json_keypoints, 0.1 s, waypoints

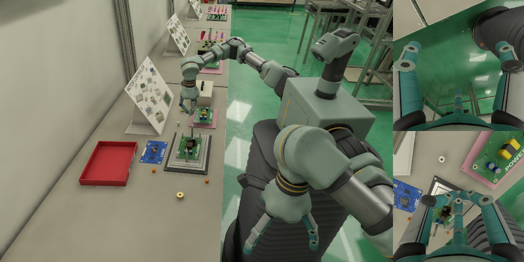R 451 -383 122, 0 1 -100, -98 19 0, 7, tips 0 -11 146, 10 5 146, -11 6 146. L 299 396 311, 0 0 -100, 0 -100 0, 142, tips 0 82 147, 71 -41 147, -71 -41 147. Base. Camera 504 694 823, -7 -79 -61, -100 7 1
{"right": {"points": [451.0, -383.2, 242.3, 464.2, -385.2, 122.3, 437.3, -380.0, 122.4], "thumb": [0.0, -11.4, 145.8], "index": [9.8, 5.0, 145.9], "middle": [-11.0, 6.4, 146.1]}, "left": {"points": [299.4, 395.8, 431.1, 299.2, 314.6, 311.2, 299.2, 476.7, 311.0], "thumb": [0.0, 82.0, 146.6], "index": [71.1, -41.0, 146.5], "middle": [-71.1, -41.1, 146.5]}, "base": [0.0, 0.0, 0.000]}

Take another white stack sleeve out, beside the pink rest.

{"right": {"points": [481.9, -466.3, 212.1, 492.1, -467.8, 92.1, 472.4, -464.3, 92.0], "thumb": [0.0, 1.1, 138.9], "index": [-7.6, -1.7, 135.9], "middle": [4.7, -4.1, 136.0]}, "left": {"points": [299.0, 396.5, 431.0, 298.9, 315.3, 311.1, 298.9, 477.4, 310.9]}}
